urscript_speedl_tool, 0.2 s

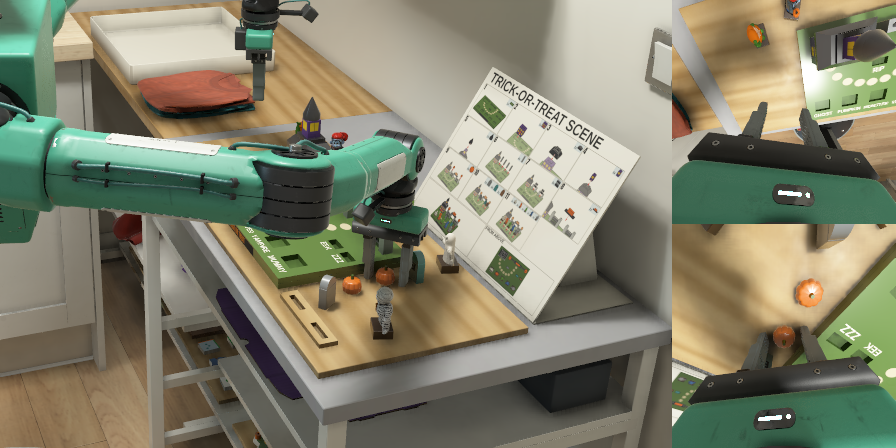R 124 883 1569, 0 100 -1, -93 0 36, 48. L -108 725 1970, 0 100 0, 3 0 -100, 48. Base. Camera 1709, 2 45 89, 100 -5 0

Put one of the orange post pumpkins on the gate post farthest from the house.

speedl(in_tool([0.002, 0.000, 0.001, -0.01, -0.01, 0.00]), a=5) # right
rq_move(233) # right
speedl(in_tool([0.000, 0.000, 0.000, 0.00, 0.00, 0.00]), a=5) # left
rq_move(144) # left
set_base([0.000, 0.000, 0.00])
